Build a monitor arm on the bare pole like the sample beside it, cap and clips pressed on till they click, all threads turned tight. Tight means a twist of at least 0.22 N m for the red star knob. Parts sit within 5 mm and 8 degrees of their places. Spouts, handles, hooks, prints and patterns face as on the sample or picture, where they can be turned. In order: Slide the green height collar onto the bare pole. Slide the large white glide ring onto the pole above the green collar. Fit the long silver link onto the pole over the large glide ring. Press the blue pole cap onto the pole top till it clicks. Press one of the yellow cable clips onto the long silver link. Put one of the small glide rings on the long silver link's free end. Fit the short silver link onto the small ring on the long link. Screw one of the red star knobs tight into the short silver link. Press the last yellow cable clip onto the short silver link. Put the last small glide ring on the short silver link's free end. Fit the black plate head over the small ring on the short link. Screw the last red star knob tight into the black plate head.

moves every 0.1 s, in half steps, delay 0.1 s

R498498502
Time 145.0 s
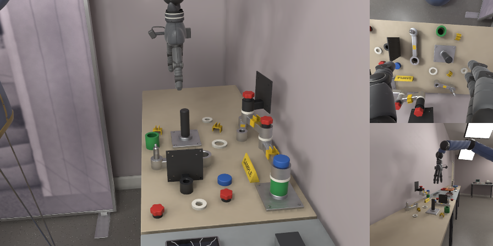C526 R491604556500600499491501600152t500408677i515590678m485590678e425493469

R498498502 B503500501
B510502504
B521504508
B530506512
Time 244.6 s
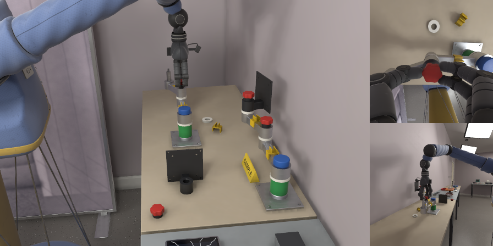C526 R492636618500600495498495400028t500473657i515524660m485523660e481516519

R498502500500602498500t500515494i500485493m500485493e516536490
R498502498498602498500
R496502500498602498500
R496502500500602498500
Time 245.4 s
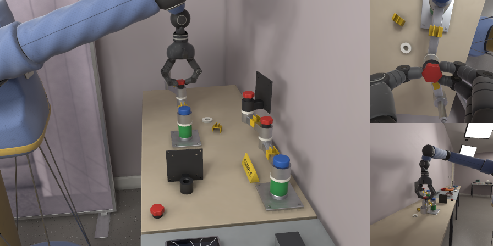C526 R492636618497600497400497500027t500474657i515523659m485523660e487527514

R494502500500592498500e508520488
R496502500500594500500
R496502500500596500500e508522492
R496502500500594498500e498494494
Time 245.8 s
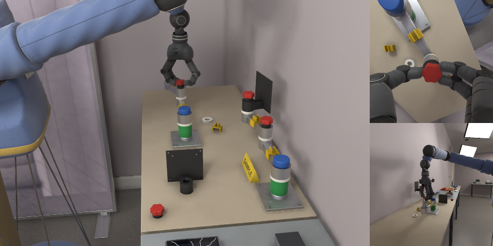C526 R492636617498600499422499563027t500474657i515523659m485523660e488530512

R494502502500592498500e498492494
R494502502502592498500
R496502502502594498500e508524494
R496502502500596498500e500500500
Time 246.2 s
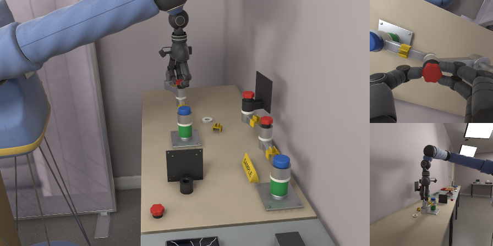C526 R492636617500600500478500598027t500474657i515523659m485523660e488530511

R496502504500594498500e496488504
R496502504500590498500
R496502504502590498500e506518500
R496502504502590498500e504514504
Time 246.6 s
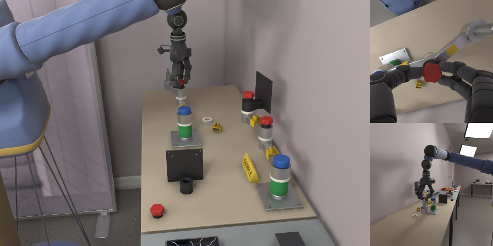C526 R492636617501600499543500590027t500473657i515523659m485523660e488529512

R498502504500590498500e496490508
R498502504500588498500
R498502504500584498500e510528504
R498502504500554498500
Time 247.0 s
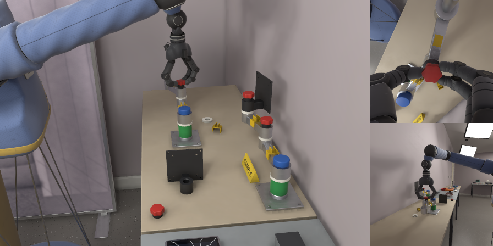C526 R492636617503600498588499547027t500473657i515523659m485523660e488530513

R498502504500522498500
hold
hold
R498498502
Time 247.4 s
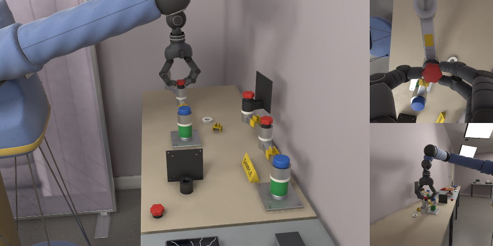C526 R492636617503600498595498531027t500473657i515523659m485523660e488531513

hold
hold
hold
R498498502
Rt500516494i500485492
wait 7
R496500502t500509497i500491496m500491496
R496502504t500501500i500499500m500499500
R496502504500500502500t500499500i500501500m500501500e500500504
R494500502498494506500t500497500i500502500m500502500e494482506
R494502500498462506500t500497500i500503500m500503500e486464508
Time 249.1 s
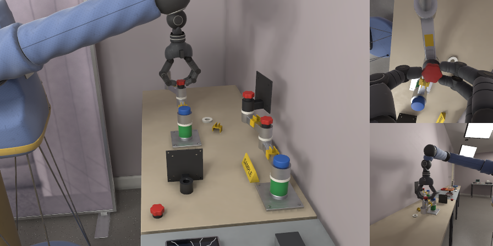C526 R492636617501600498595500533032t500471657i515525660m485525660e488529514

R496500500498428502500t500495501i500506500m500506500
R498498500500408502500t500497501m500506500
R498496500500404502500m500504500e490476504
R500498498500402502500m500501500
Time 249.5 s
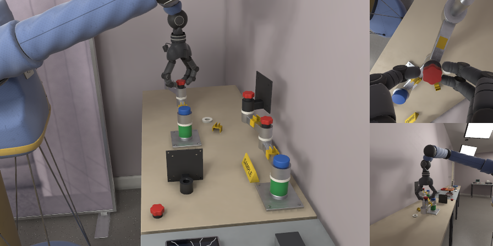C526 R491637617500600497560502580041t500467658i515531660m485531660e485522515

R500496500500400502500e488472506
R500498502500398502500
R500498502500400502500e488474510
R500498502500400502500
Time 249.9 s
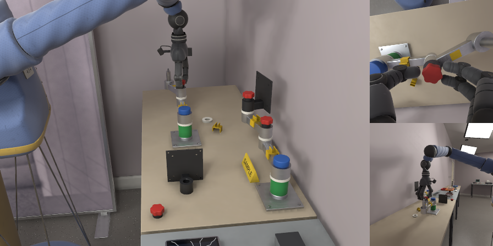C526 R492637617500600497490503600042t500467658i515531660m485531660e482516516

R500496502500400502500e486472510
R498498502500400502500
R498498504500404502500
R498498504500408502500e494492508
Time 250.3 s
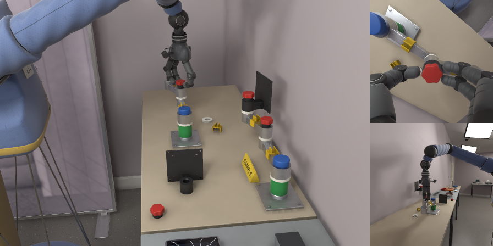C526 R492637617500600497427502568042t500467658i515531660m485531660e479510518

R498498502500410502500
R498498502500406502500
R498496504500402502500e484472516
R498498504500398502500
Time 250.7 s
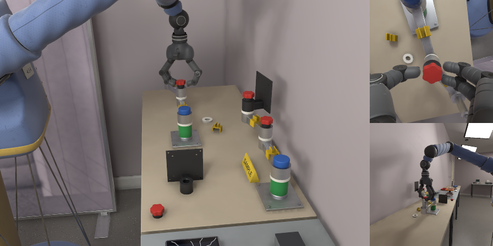C526 R492637617500600497400500507042t500467658i515531660m485531660e476506520

R496496504500396502500e478468520
R496498504500394502500
R496498504500394502500
R496498502500394502500e476468522
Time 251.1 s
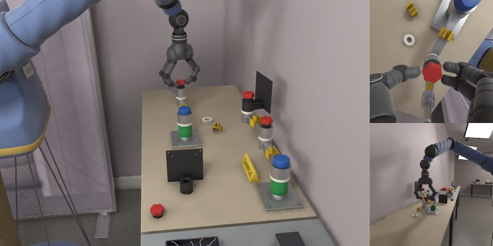C526 R492637618500600497424498435042t500467658i515531660m485531660e471499524

R496498502500396502500
R496496502500396502500
R496498502500396502500e474470524
R496498502500394502500
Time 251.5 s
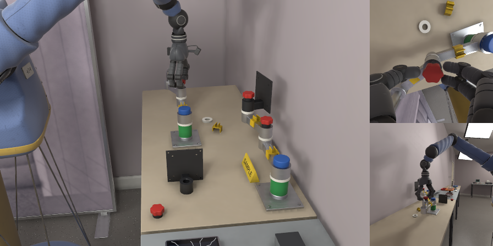C526 R492637618500600497490497401042t500467658i515531660m485531660e465491529

R496496502500394502500e470470526
R494498502500396504500
R496496500500396504500e470472526
R496498500502396502500
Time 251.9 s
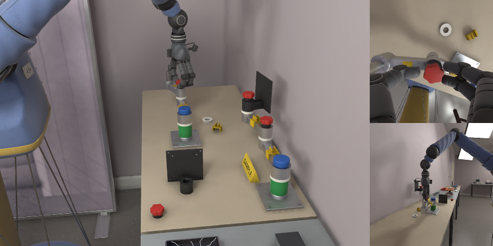C526 R491637618500600496554497416042t500467658i515531660m485531660e460486533

R496498500502394502500
R496498498500394502500t500506500i500495500m500495500e466476533
R498496500500396502500
R496496500500412502500m500495500
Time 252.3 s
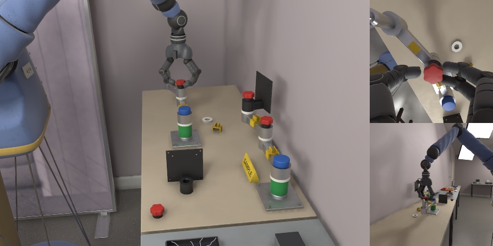C526 R491637618500600497599499486034t500471658i515528660m485528660e450478540

R498498500500450502500t500503500i500496500m500500499
R498498502500500500500t500499500i500500501m500499500e516514492
R498500504500554498500t500503498i500495498m500495498e571552445
R498498504500590498500t500509495i500490496m500489496e603584417
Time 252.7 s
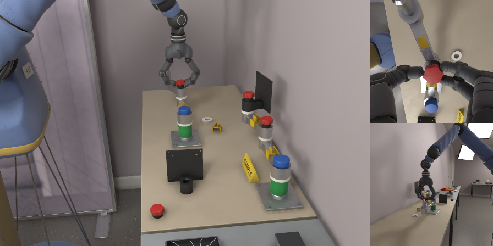C526 R491637618500600497600499492032t500473658i515526660m485528660e454481537

R500498500500604498500t500515492i500486493m500484493
R498498502500608498500t500512494i500490496m500487495
R496498504498608496500t500513495i500491497m500488496
R496496502498606496500t500510496i500493498m500489497
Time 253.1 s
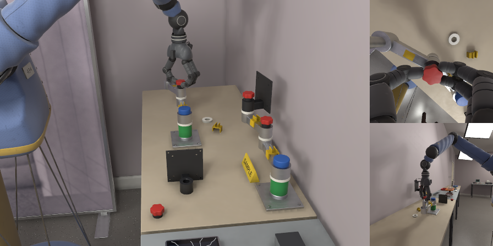C526 R492637618500600497567498425028t500474657i515523659m485526659e467493527

R498498502500606498500m500490497
R500498502500606498500t500507497i500495498m500491497
R500498502500606498500t500505498i500496498m500492497e528540486
R500498502500606496500t500504499i500497499m500494498
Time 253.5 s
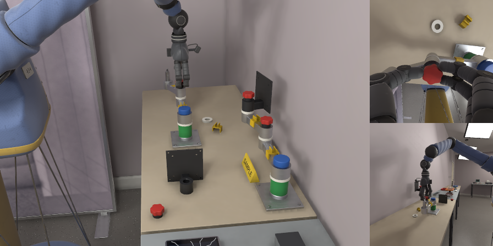C526 R492637618500600497496497400028t500474658i515524660m485526660e473501522

R498498502500606496500t500503499i500497499
R498498502500604498500i500498499e524538490
R498500502500600498500m500494498
R498498502498594498500
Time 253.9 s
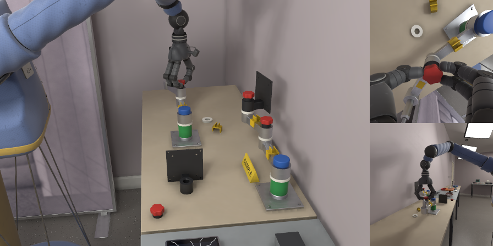C526 R492637618500600498435498424029t500474658i515524660m485526661e477506519

R498498502498592498500e510520500
R498498504500594498500i500497499e506514500
R496498504500598498500t500504498m500494497
R496498502500600498500
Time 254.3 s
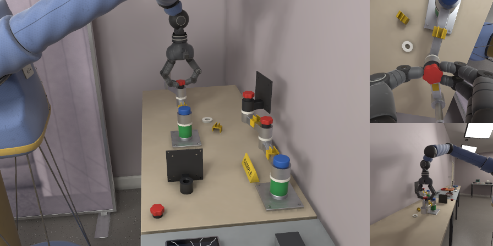C526 R492637617500600497400500492029t500474658i515524660m485526660e480512517

R498500502500600498500e518534496
R498498504498600498500
R496498504498600498500t500505499i500496499m500493498
R496498504500600496500t500506498m500493497e514532494
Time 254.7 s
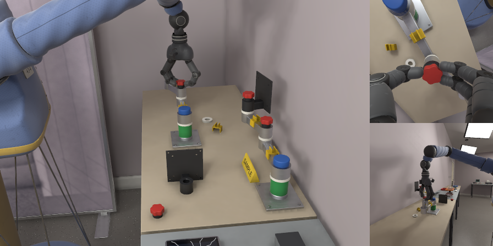C526 R492637617500600497420502560029t500473658i515524660m485526660e483519515

R496498502500602496500
R496498502500602498500t500505498i500497499e512530496
R496498502500600498500
R496498502500600498500
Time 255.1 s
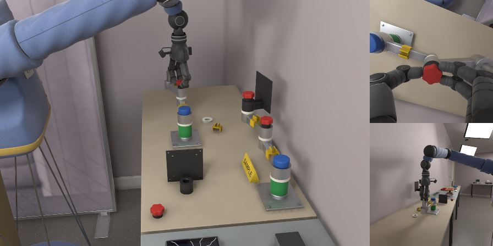C526 R492637617500600497481503598029t500473658i515523660m485525660e486525514

R496498502500600498500t500504499i500498499m500495498e510526498
R496500502500600498500e506516500
R496498502500596498500e496490504
R496498502500592498500
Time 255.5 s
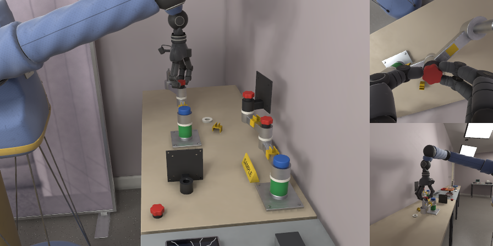C526 R492637617500600497551503586029t500473658i515524660m485526660e486527514

R496498502500592498500m500494498e504512500
R496500502500596498500
R496498500500584498500
R496498500500546498500
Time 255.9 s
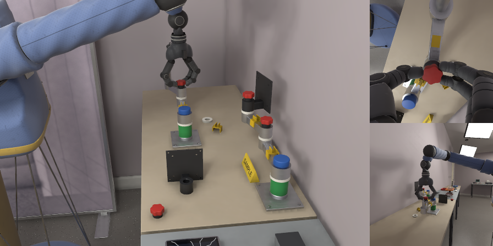C526 R491637618500600497593501537029t500473658i515524660m485526660e488530514

R496500500500514498500
hold
hold
R498498502500500500500
hold
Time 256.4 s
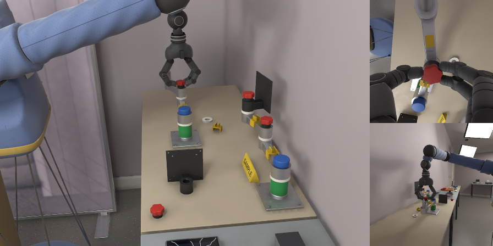C526 R491637618500600497595501531029t500473658i515524660m485526660e488530514

hold
hold
R496498500t500503499i500498500m500496499e498494500
R496498498500498500500t500501500i500499500m500499500e494484502
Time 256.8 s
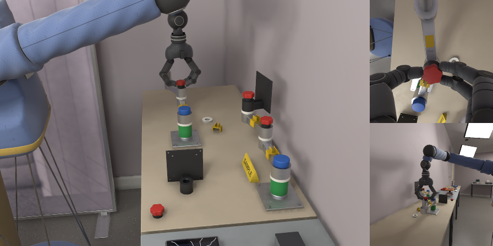C526 R491637618500600497595501531029t500473658i515524660m485526660e488531514

Rt500499500i500501500m500501500e496488500
R496500500500492500500t500497500i500502500m500502500
R498500498500460500500t500496500i500503500m500503500
R498498500500424502500t500495500i500504500m500504500e494484502
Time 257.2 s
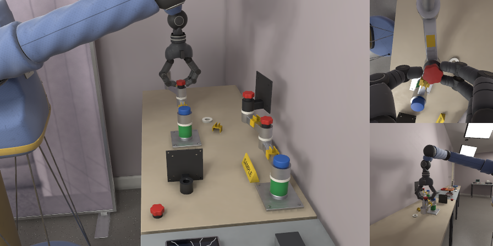C526 R491637617500600497591501542034t500471658i515527660m485528660e487527514

R498496500500404502500t500497500i500504500
R498496502500398502500e490476504
R500498500500398502500
R500498502500400502500e488474506
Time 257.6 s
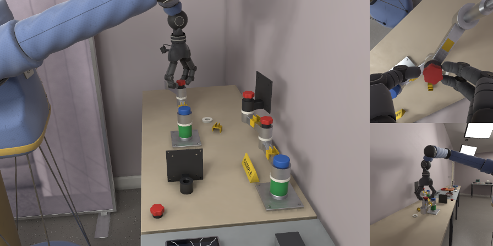C526 R492637617500600497540502591041t500468658i515530660m485531661e484522514

R500498502500400502500
R500496502500400502500e486472510
R500498502500400502500
R500498502500400502500
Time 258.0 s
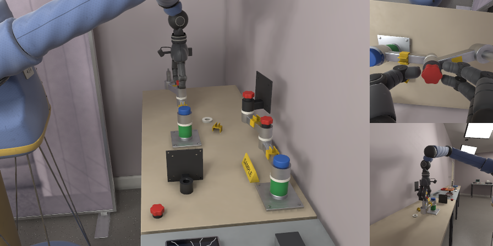C526 R492637617500600497469503595041t500468658i515531660m485531661e481515516

R498498502500400502500e486472512
R498498502500404502500
R498496504500410502500t500500501e494488508
R498498504500410502500
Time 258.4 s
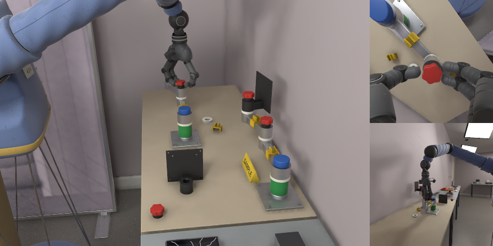C526 R492637617500600497415501553041t500468658i515531660m485531661e479510518

R500498504500404500500
R498496504500400500500
R496496502500398502500e480470518
R496498504500396502500
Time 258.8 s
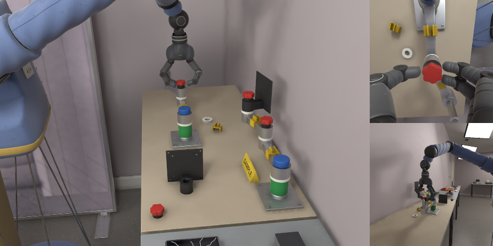C526 R492637618500600497401500484041t500468659i515531660m485531661e475505520

R496498504500394502500
R496498502500394502500e478470520
R496496502500396502500
R496496502500396502500
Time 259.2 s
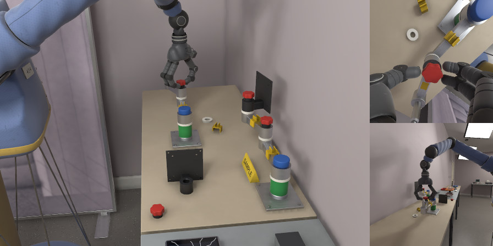C526 R492637618500600497440498420041t500468659i515531660m485531661e470497524

R496498502500394502500e474468524
R496498502500394502500
R494496502500396502500
R496498502500396502500e472472526
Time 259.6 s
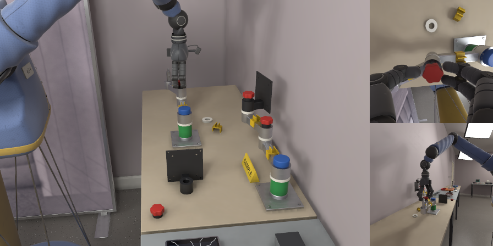C526 R492637618500600497503497400041t500468659i515531660m485531661e465492528

R496498500500394502500
R496498500500394502500
R496498500500396502500e470474528
R496498500500396502500t500501500i500499500m500499500
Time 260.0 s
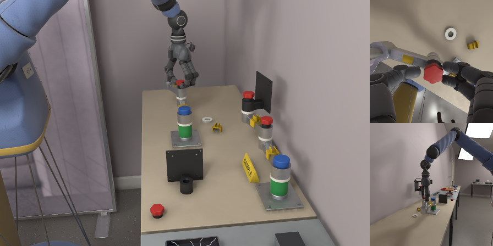C526 R491637618500600497572498431041t500468659i515531660m485531661e459485534

R496496500500394502500t500505500i500495500m500494500
R498496500500394502500e466476533
R498498500500418502500t500504500i500495500m500494500
R496498502500458502500t500503500i500500499m500501500
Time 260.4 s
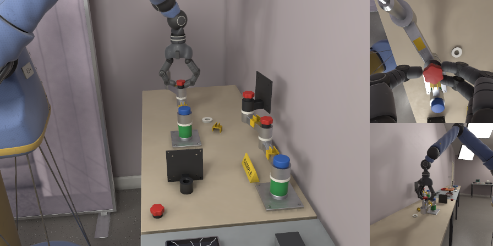C526 R491637617501600497600500504032t500472659i515527661m485527661e449478541

R496498502500512500500t500502498i500496498m500496498e530522476
R498498504500564498500t500508495i500491496m500491496e575558437
R500498502500596498500t500513492i500486494m500485493
R500498502500606498500t500511494i500489495m500487494
